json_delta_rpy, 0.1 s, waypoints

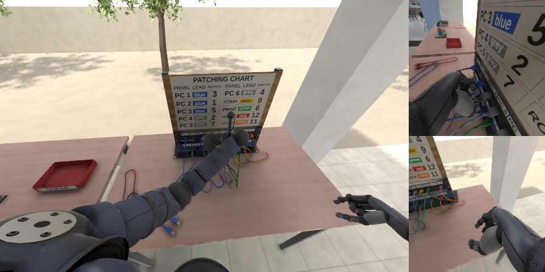R 445 -331 994, 9 64 -77, 99 -14 -1, 17, tips 15 24 124, 15 70 125, 6 43 74, -10 40 66, -21 39 60. L 629 186 968, 59 28 -76, 43 -90 0, 7, tips 15 -30 124, 16 -63 125, 6 -43 70, -10 -41 62, -21 -40 57. Base. Head 20 42. Camera 130 29 1471, 70 25 -67, 34 -94 0

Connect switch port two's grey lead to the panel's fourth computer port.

{"right": {"position": {"x": -1.0, "y": -0.5, "z": 0.3}, "rotation": {"roll": 0.1, "pitch": -0.3, "yaw": 0.0}, "thumb": {"thumb_x": 0.0, "thumb_y": 0.1, "thumb_z": 0.0}, "index": {"index_x": -0.1, "index_y": -0.2, "index_z": -0.2}, "middle": {"middle_x": 0.8, "middle_y": -0.5, "middle_z": -0.2}, "ring": {"ring_x": -0.1, "ring_y": 0.5, "ring_z": -0.3}, "little": {"little_x": 0.2, "little_y": 0.0, "little_z": 0.1}}, "left": {"position": {"x": -10.0, "y": -4.3, "z": 11.0}, "rotation": {"roll": 0.2, "pitch": -0.4, "yaw": -7.0}, "grip": 0.20, "thumb": {"thumb_x": 1.0, "thumb_y": 7.9, "thumb_z": 0.5}, "index": {"index_x": -1.0, "index_y": -7.0, "index_z": 0.0}, "middle": {"middle_x": 0.0, "middle_y": -0.2, "middle_z": 2.8}, "ring": {"ring_x": 0.0, "ring_y": 0.3, "ring_z": 3.3}, "little": {"little_x": 0.0, "little_y": 0.0, "little_z": 2.0}}, "base": {"forward": -0.4, "left": 0.0, "turn_left": 0.0}, "head": {"pan": -0.2, "tilt": 0.0}}
